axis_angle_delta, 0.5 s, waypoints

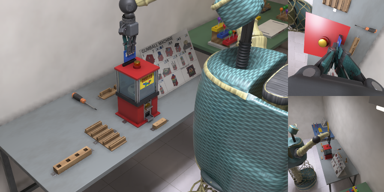R 683 -90 371, 0 -1 -100, 100 -7 0, 2. Base. Camera -442 1127 1191, 54 -64 -55, -76 -65 0

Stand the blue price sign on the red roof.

position: 0.7 -0.1 -0.6; rotation: 0.09 0.82 0.57 0.9; gripper: 0.0
base: 0.0 0.0 0.0
